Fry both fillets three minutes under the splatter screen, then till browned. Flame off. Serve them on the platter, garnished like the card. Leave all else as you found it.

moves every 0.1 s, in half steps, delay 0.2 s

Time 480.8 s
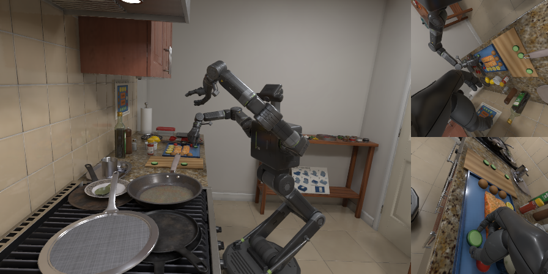C512 R488617709500600500466500406021t515521624i516569625m507545562r490543555l478542551e567555750 L485519572415540535448451430066t515494624i524412625m506413626r490460566l478461560e570529521

hold
hold
R504502497500500498500t500505499i500495499
Rt500501500i500499500
Rt500499500i500501500
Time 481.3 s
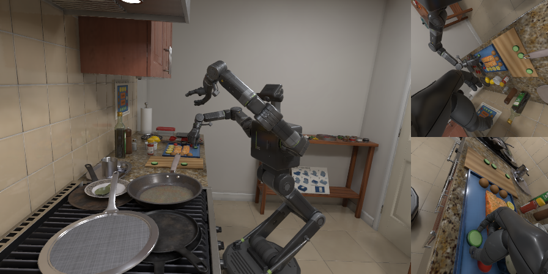C512 R488617709499600500466500406021t515521624i516569625m507545562r490543555l478542551e566555750 L485519572415540535448451430066t515494624i524412625m506413626r490460566l478461560e570529521

R504494497t500498500i500502500
R503466495t500498500i500502500
R500436486t500497500i500503500
R495432454t500493500i500509500m500499504r500499502l500499501
R491450418t500491500i500512500m500499506r500498506l501498505
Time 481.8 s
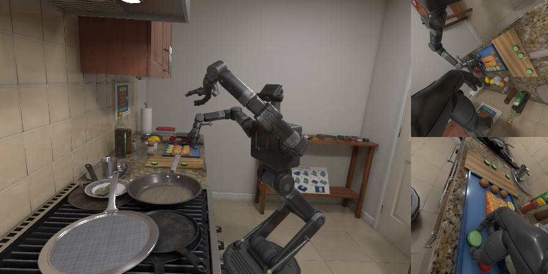C512 R488616709500600499466500406025t515518624i515571625m507545562r490543555l478542551e567555750 L485519572415540535448451430066t515494624i524412625m506413626r490460566l478461560e570529521

R490476394502498500500m500500506r500498504l500499504
R487490389500496500500m500500506r500499507l501498504
R486498387m500499505r500499505l501498503
R488498384500498500500m500499504r500499505l501499503
R488496384500498500500r500500502
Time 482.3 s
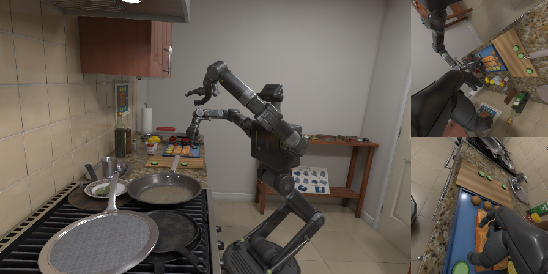C512 R485606690500600500467500405039t515509624i515584625m507545570r490541561l478540555e559560748 L485519572415540535448451430066t515494624i524412625m506413626r490460566l478461560e570529521

R488496384m500500501r500500501l500500501
R488496384500496500500l500500501
R488498384l500500501
R488498384m500500501e420546426
R488498386498498502500
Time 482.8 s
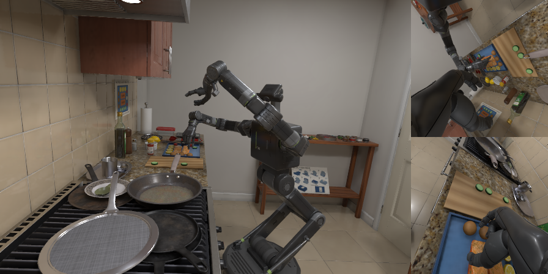C512 R482606662501600500470500405040t515509624i515584625m507543574r490540566l479539558e538580738 L485519572415540535448451430066t515494624i524412625m506413626r490460566l478461560e570529521

R490496386498496502500
R490498386
R488498384500498500500
R488498384500498500500
R489504388500496500500
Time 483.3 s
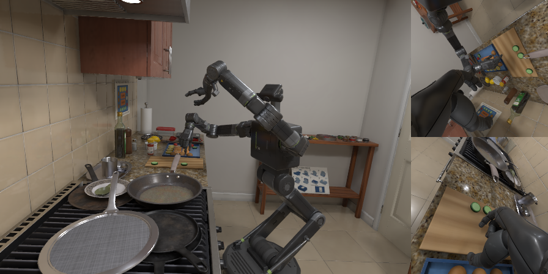C512 R478606635501600500472500404040t515509624i515584625m507543574r490540566l479539559e519589718 L485519572415540535448451430066t515494624i524412625m506413626r490460566l478461560e570529521

R490512396
R494532426
R498546460
R502538488
hold
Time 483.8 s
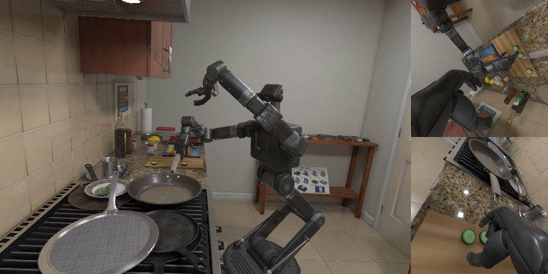C512 R475608609501600500474501403040t515509624i515584625m507543574r490540566l479539559e509592696 L485519572415540535448451430066t515494624i524412625m506413626r490460566l478461560e570529521

hold
R502498502
hold
hold
R502504500500498502500t500503500i500496500
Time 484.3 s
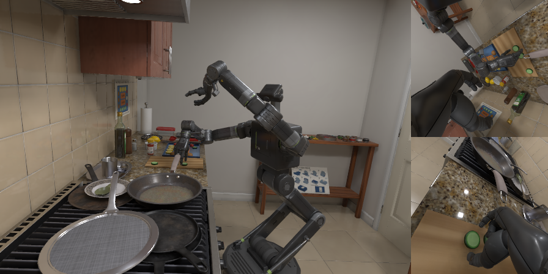C512 R475613607501600500474500403040t515509624i515584625m507543574r490540566l479539559e509594696 L485519572415540535448451430066t515494624i524412625m506413626r490460566l478461560e570529521

R502510502t500509500i500491500
R502510502t500512500i500487500
R502504500498500502500t500511500
R502502500t500507500i500496500
R504502499t500497500i500501500
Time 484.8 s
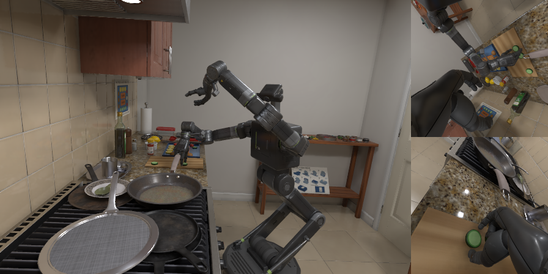C512 R475615608500600500475500403028t515516624i515575625m507543574r490540566l479539559e510595696 L485519572415540535448451430066t515494624i524412625m506413626r490460566l478461560e570529521

Rt501500500i501496500m500500499
Rt501505499i501491498m500500497r500500497l501501498
R502502500t501507499
Rt501508499i500492499m500500497r500500497l501501497
Ri500494499m500500497r500500497
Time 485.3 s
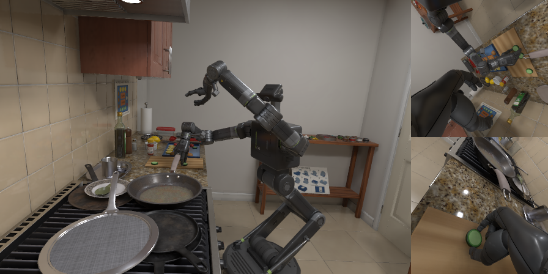C512 R475616608499600499475499403022t515519624i516570625m507543573r490540565l479539559e510596697 L485519572415540535448451430066t515494624i524412625m506413626r490460566l478461560e570529521

R502496500m500500497r500500497l500500498
R503470504t501509499i501493499m500500497r500500497l500500498
R504440514500502500500
R510434549500504500500m500500497r500501497l500501498e504466538
R516454589500508500500t501506499i501494499m500500497l500501498
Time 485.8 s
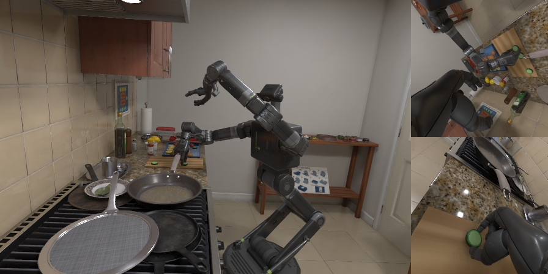C512 R475615608500600500475500403021t515520624i515569625m507544568r490540560l479540555e510595696 L485519572415540535448451430066t515494624i524412625m506413626r490460566l478461560e570529521

R518478617500510500500t500505499
R519490623500510500500i500495499m500501499r499501500
R519498623500510500500i500494499
R519498621500510498500t501507499
R519498621502510498500t501504500i501496500m500500501l500500501
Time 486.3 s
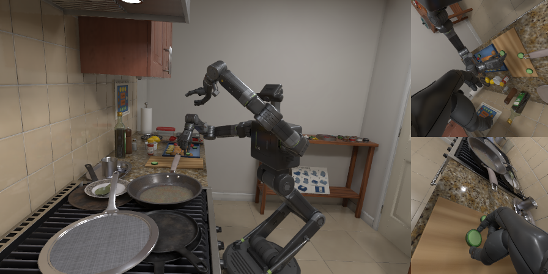C512 R478605629499600500469499405021t515520624i515569625m507544565r490541558l479541552e517590714 L485519572415540535448451430066t515494624i524412625m506413626r490460566l478461560e570529521

R519498621502510500500t500503500m500500502r500500501
R521498622500510500500i501496499l500500502
R521498622500510500500m500500502r500500501
R519498623500512500500
R519498621502512500500e607396548
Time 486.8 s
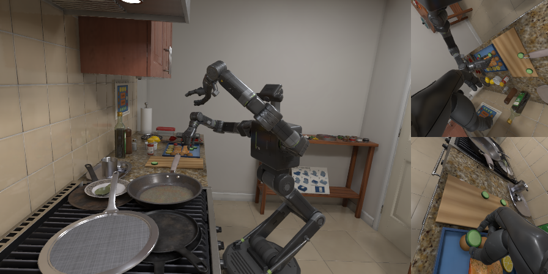C512 R482605658499600500461499408022t515520624i515569626m507544566r490541559l478541553e538580738 L485519572415540535448451430066t515494624i524412625m506413626r490460566l478461560e570529521

R519500621502510498500
R518506615500510498500
R514532591500508500500
R509558559
R506562527
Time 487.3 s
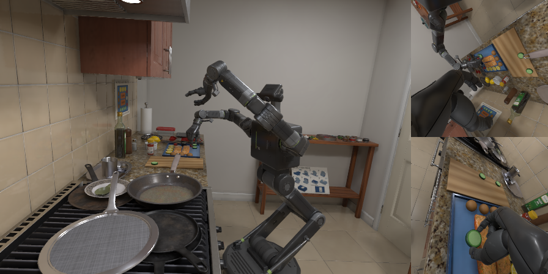C512 R487606688500600500453500412022t514520624i515569625m507544567r490542560l478541554e563557749 L485519572415540535448451430066t515494624i524412625m506413626r490460566l478461560e570529521

R503546508
R502520498
R501506496
hold
hold
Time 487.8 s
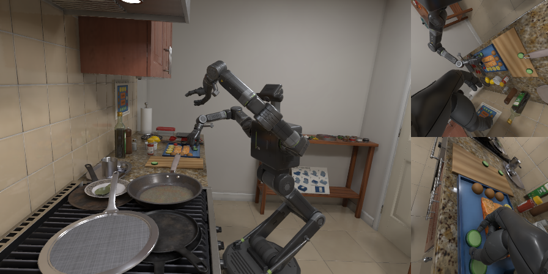C512 R488617696499600500451499413022t514519624i515569625m507544567r490542560l478541554e567554749 L485519572415540535448451430066t515494624i524412625m506413626r490460566l478461560e570529521

Rt501506499i500495499
R502504498500502498500t500503500i500498500
R504504497t500499500i501500500
R504504497500502498500i500501500
R504502497t500498500i500502500
R503482495t501497500i500503500
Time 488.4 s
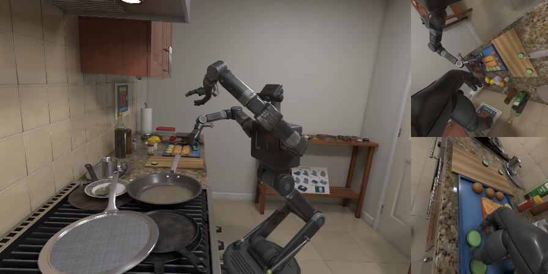C512 R488617696500600500450500413022t514519624i515569625m507544567r490542560l478541554e566554749 L485519572415540535448451430066t515494624i524412625m506413626r490460566l478461560e570529521

R503448491t501496500i500504500
R493428469t501492500i500511500m500499503r500500502l500500502
R484440434500498500500t501492500i500512500m500499504l501498503
R475468403m500500505r500500502
R468486388500496500500t500498500r500500502l501499503
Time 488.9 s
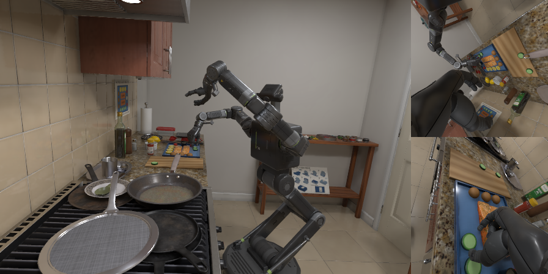C512 R487609694500600500450500414030t514514624i515575625m507544568r490542560l478541555e567554749 L485519573415540535448451430066t515494624i524412625m506413626r490460566l478461560e570529521

R466494384m499500502r500500502
R466498386500498500500m499500501r500500502
R468496386500498502500m500500501r500500502l500500501
R470496385500496502500
R472496383r500499501
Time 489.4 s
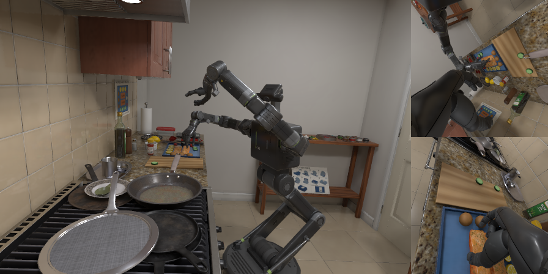C512 R480606669501600500452500412040t515509624i515584625m506544573r490541564l479539559e544575742 L485519572415540535448451430066t515494624i524412625m506413626r490460566l478461560e570529521

R470498383500496500500r500499501e414540406
R470498385
R468498386500496502500
R470498385
R470496385500496502500
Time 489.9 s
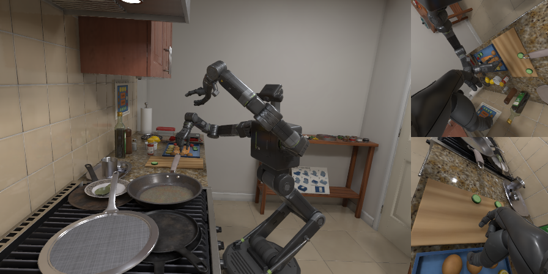C512 R471606641501600500454500411040t515509624i515584625m506544574r490540566l478539559e521589720 L485519572415540535448451430066t515494624i524412625m506413626r490460566l478461560e570529521

R470500387
R470506387498496500500
R476522409
R487542443
R494544477
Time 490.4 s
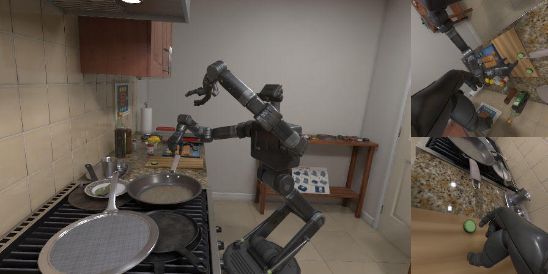C512 R463606613501600500457501410040t515509624i515584625m506544574r490540566l478539559e508591695 L485519572415540535448451430066t515494624i524412625m506413626r490460566l478461560e570529521

R501526494
hold
hold
hold
R504504499500498502500t500503500i499497500
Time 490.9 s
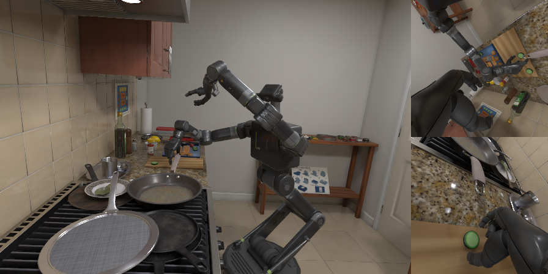C512 R461613605501600500457500410040t515509624i515584625m506544574r490540566l478539559e507594689 L485519572415540535448451430066t515494624i524412625m506413626r490460566l478461560e570529521

R506510501t500508500i499491500
R506512501t500512500i500487500
R502506500t500511500i500489500
R502504500t500508500i500495500
R502502500t500498500i500501500
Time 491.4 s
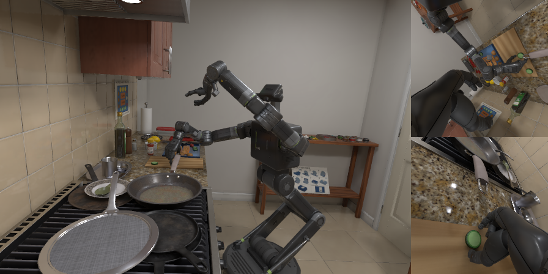C512 R461615605500600500458500409029t515516624i515576625m506544574r490540566l478539559e508595689 L485519572415540535448451430066t515494624i524412625m506413626r490460566l478461560e570529521

Rt501500499i501496499
R502502500t501505499i501491499m500500497r500500497l501500498
Rt501505499i501493499
Rt500504500i500496500m500500497r500500497l501500497
Rt500505499i500495499m500500497r500500497
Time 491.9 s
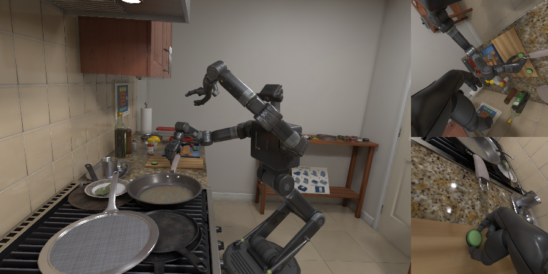C512 R461616605500600500458499409022t515520624i515570625m507544572r490540564l479539558e508596689 L485519572415540535448451430066t515494624i524412625m506413626r490460566l478461560e570529521

R502498502t501506499m500500497l501500498
R505472503i501494499m500500497r500500497l501501498
R506444513t500508499i501492499m500500497l500501498
R517434542500502502500t500508499m500500497r500501497l500500498
R528450577i501492498m500500497l500500498e514478567
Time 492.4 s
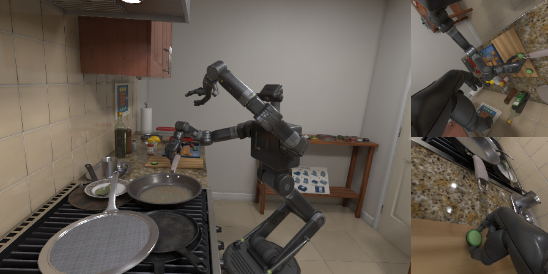C512 R461613606500600500458500409021t515521624i515570625m507544568r490540560l479540555e508595689 L485519572415540535448451430066t515494624i524412625m506413626r490460566l478461560e570529521

R536474602500504500500
R539488609i501492498m500501498r500501498l500501498
R540500611500504498500
R540498611
R540498611502504500500t500508499m500500499r499501499l500501499
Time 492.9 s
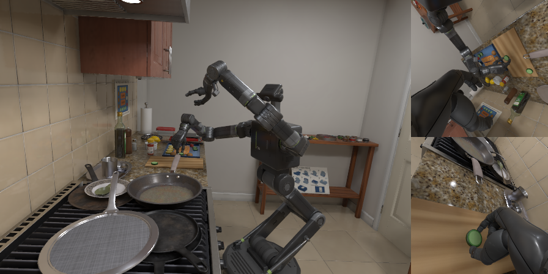C512 R469605626499600500456499410020t515521624i515569625m507545564r490541557l479540552e512591705 L485519572415540535448451430066t515494624i524412625m506413626r490460566l478461560e570529521

R539498609
R539498607502504500500
R539496609500504498500
R539496607
R539498609500502498500
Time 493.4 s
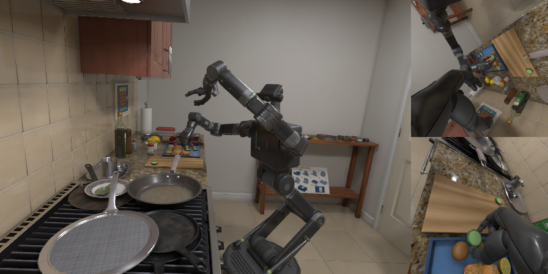C512 R478605653499600500453500412021t515521624i515569625m507545563r490542556l478542551e529586730 L485519572415540535448451430066t515494624i524412625m506413626r490460566l478461560e570529521

R539502609500504500500
R538510603e612374543
R528534577502504500500e578412520
R517556544e540464508
R507560519
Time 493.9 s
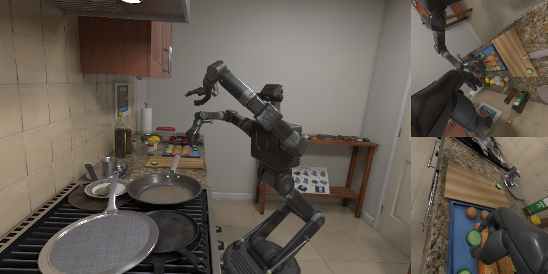C512 R487607679499600500451499413021t515521624i515569625m507545563r489542556l478542551e556561748 L485519572415540535448451430066t515494624i524412625m506413626r490460566l478461560e570529521

R503542506
R500520500500500500500
hold
hold
hold
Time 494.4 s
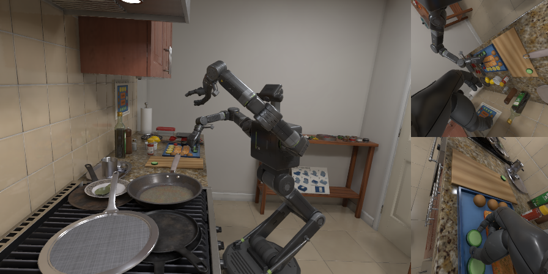C512 R488617683500600500450500413021t515521624i515569625m507545563r489542556l478542551e561556748 L485519572415540535448451430066t515494624i524412625m506413626r490460566l478461560e570529521

hold
R504502497t500504500i500496500
Rt499500500i500500501
R503502495t500499500i500501500
R503494495t500498500i500502500
R501464494t500498500i500503500
R494432485500502500500t500498500i500503500
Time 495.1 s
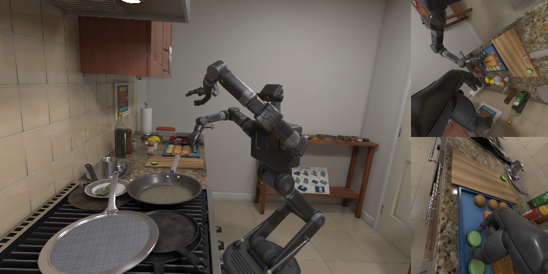C512 R488617683499600500450500413022t514520624i515569625m507545563r489542556l478542551e561556748 L485519572415540535448451430066t515494624i524412625m506413626r490460566l478461560e570529521

R473430458500508500500t501493500i500509500m500499504r500500503l500499503
R452454427500514500500t501491500i500512500m500499506r500499504
R435480407500518500500m500500507r500498507l501498506
R428492402500520500500m500500506l501500504e373638425
R428498402500520500500m500500505r500500504l500500503
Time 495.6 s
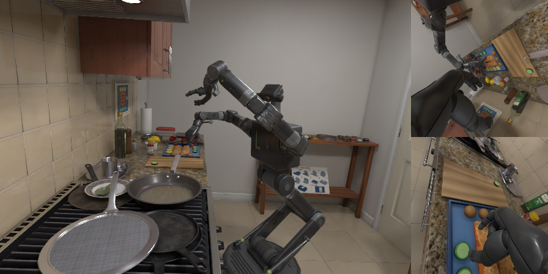C512 R484606676500600500447500416033t515513624i515579625m507544566r490542558l478541553e553564747 L485519572415540535448451430066t515494624i524412625m506413626r490460566l478461560e570529521

R431496397500518502500m500500504r500500502l500500502
R435496397500518502500r500500502
R436496399500518502500
R434498401500518502500r500500502l501500501
R432498401500518502500
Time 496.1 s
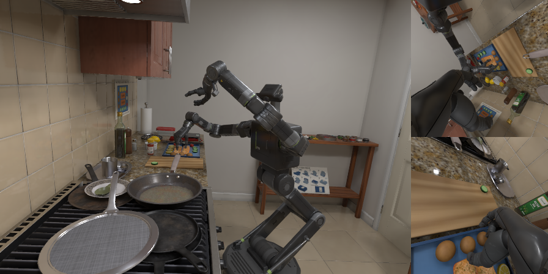C512 R466605652500600500433500425040t515509624i515584625m507544574r490540564l478540558e525589725 L485519572415540535448451430066t515494624i524412625m506413626r490460566l478461560e570529521

R432498401500518502500
R430498400500518502500l500499501
R432498401500518502500
R432500401500518502500
R432504401500520502500
